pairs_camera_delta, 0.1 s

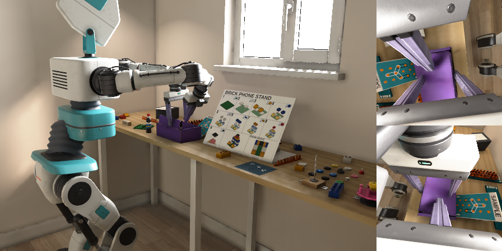R -10 -36 1867, -36 70 62, 79 -12 60, 0. L -52 -22 1895, 7 96 27, -79 22 -58, 94. Base. Camera 480, 1 -98 -21

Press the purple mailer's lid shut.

R: position x=+1 y=+7 z=+4 | L: position x=-6 y=-10 z=-4 grip=+21 | base forward=+0 left=+0 turn_left=+0.0
